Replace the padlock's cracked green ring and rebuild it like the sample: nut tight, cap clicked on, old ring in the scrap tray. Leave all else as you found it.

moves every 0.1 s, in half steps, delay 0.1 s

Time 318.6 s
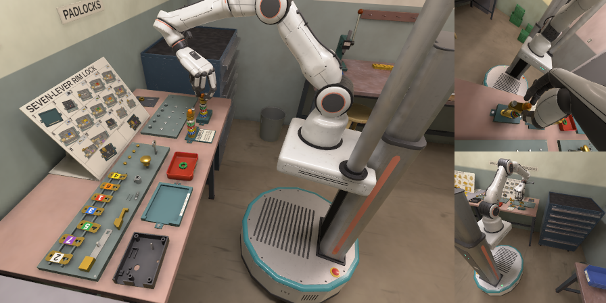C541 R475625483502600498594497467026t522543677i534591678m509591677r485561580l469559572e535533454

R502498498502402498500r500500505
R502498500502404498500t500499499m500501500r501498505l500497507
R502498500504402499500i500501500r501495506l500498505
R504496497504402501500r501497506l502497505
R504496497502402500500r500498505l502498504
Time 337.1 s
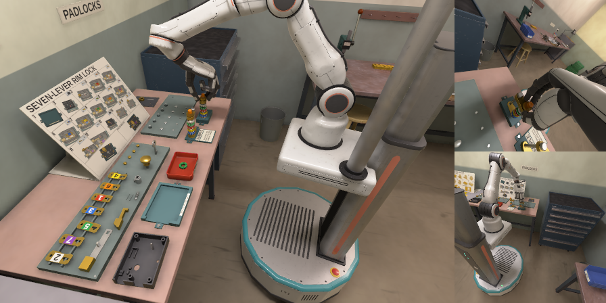C541 R476627483503600501586497551028t522542676i534592678m509591678r486557588l469556581e543524443

R500498502r500500503
Rr500500503
Ri499499500
hold
hold
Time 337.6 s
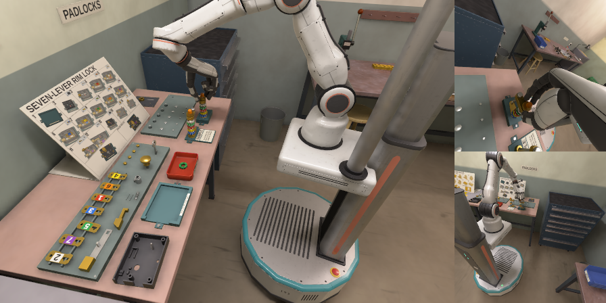C541 R475627483503600502582496557028t522542676i534592678m509591678r486557593l469556583e543524442

Ri500499500m500499500r500500501l501500501
Rt500504500m500496500
hold
Rm500495500
Rt499500500i500498499m499500500
Rt500505499i500495499m500499499r500500498l500500499
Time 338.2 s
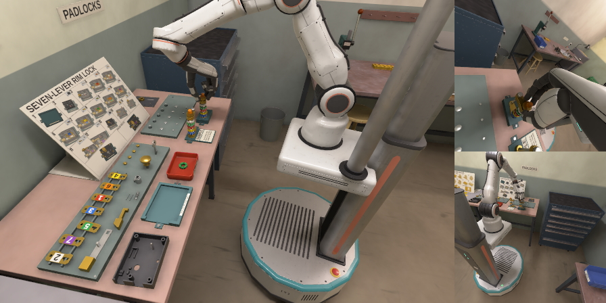C541 R475627483503600502582496557024t522544676i533592678m509587678r486557594l470556584e543524442

Rt501511497i499492498m500496498r500500496l500500496
Rt501515496i499491498m500494498r500500496l501500496
Rr500500496l501501496
R502498502500504500500t501514496i499490497m500495498r500500496l501501496
R502498502500510500500i499489497m500494498r500500496
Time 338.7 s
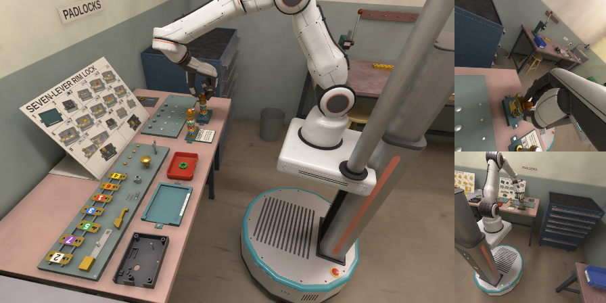C541 R476627483503600502582496556021t521546676i533592678m509585677r486557588l470556579e543524443

R502498502498532502500r499501496l500501497
R502498502498554502500i499491498r499501496l500501497
R501500504500572500500
R503500504498586500500t503514496r500501497l500501497
R503498504498590500500
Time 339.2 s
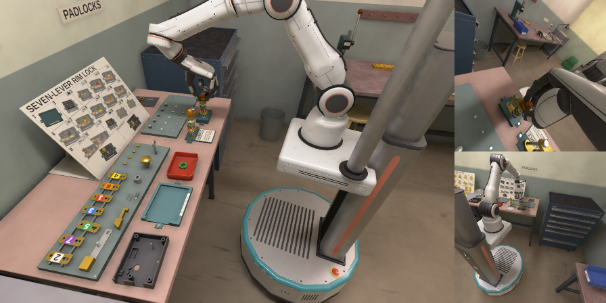C541 R475627483503600501599496514018t520547676i534588678m509585677r486558582l470558574e535532450

R505498505498592500500r500502498l500501498
R505500503498592500500
R505498503498590502500
R505498503498592502500r499502499
R505498503498590502500
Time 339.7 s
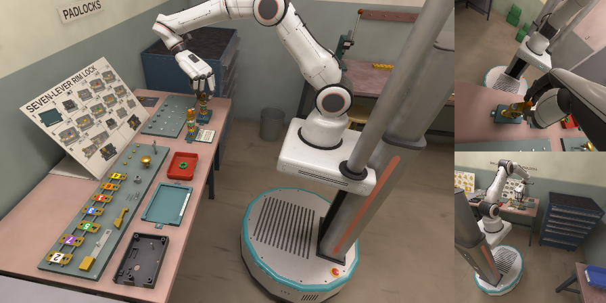C541 R475627483503600499575497434018t520547676i534588678m509585677r486560580l469559572e536535462

R505498503498560502500
R504498501496524503500
hold
Rt504512497i499494498
R502498500500500502500t504508498i499496499m499496498
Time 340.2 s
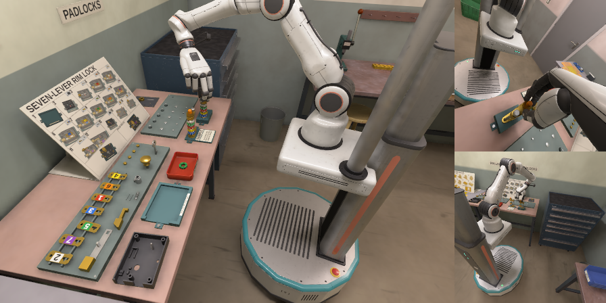C541 R476627484502600497546496411018t520547676i534588678m509585677r485561580l469559572e540533464

hold
hold
R504498499500494500500t502507498m500497499
R504498499500484500500t501503499i500498499m500499499
R502500500500462500500t500499500i500501500m500501500
